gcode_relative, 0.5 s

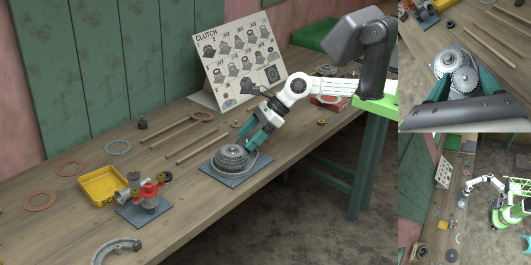R 852 19 894, 37 57 -74, 84 -55 -1, 67. Base. Camera 158 917 1625, 60 -60 -53, -71 -70 -2

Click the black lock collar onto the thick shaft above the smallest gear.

G91 G1 X10.3 Y25.5 Z28.6 A-0.3 B-0.3 C-3.3 S66.5
